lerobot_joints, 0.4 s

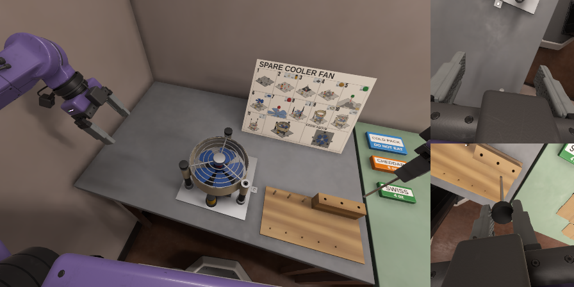R joints 128 90 76 124 -23 -139 61, 371 -376 311, 2 0 -100, 47 -88 1, 27. L joints 127 82 64 110 -29 -106 -28, 440 329 274, 1 -38 -93, -100 -2 0, 94. Torso joints 773. Base. Head 8 54. Camera 123 9 680, 58 8 -81, 13 -99 0
{"right_j1.pos": 127.7, "right_j2.pos": 90.2, "right_j3.pos": 76.2, "right_j4.pos": 123.7, "right_j5.pos": -23.5, "right_j6.pos": -139.3, "right_j7.pos": 60.9, "right_grip.pos": 29, "left_j1.pos": 126.6, "left_j2.pos": 82.4, "left_j3.pos": 63.7, "left_j4.pos": 109.6, "left_j5.pos": -29.3, "left_j6.pos": -105.9, "left_j7.pos": -28.0, "left_grip.pos": 100, "t1.pos": 773.2, "forward.pos": 0.0, "left.pos": 0.0, "turn_left.pos": 0.0, "pan.pos": 7.7, "tilt.pos": 54.0}

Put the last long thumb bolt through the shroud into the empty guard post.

{"right_j1.pos": 124.8, "right_j2.pos": 80.0, "right_j3.pos": 81.0, "right_j4.pos": 125.8, "right_j5.pos": -20.0, "right_j6.pos": -133.7, "right_j7.pos": 14.0, "right_grip.pos": 21, "left_j1.pos": 126.6, "left_j2.pos": 82.5, "left_j3.pos": 63.7, "left_j4.pos": 109.7, "left_j5.pos": -29.3, "left_j6.pos": -105.8, "left_j7.pos": -28.0, "left_grip.pos": 100, "t1.pos": 773.7, "forward.pos": 0.0, "left.pos": 0.0, "turn_left.pos": 0.0, "pan.pos": 7.7, "tilt.pos": 54.0}
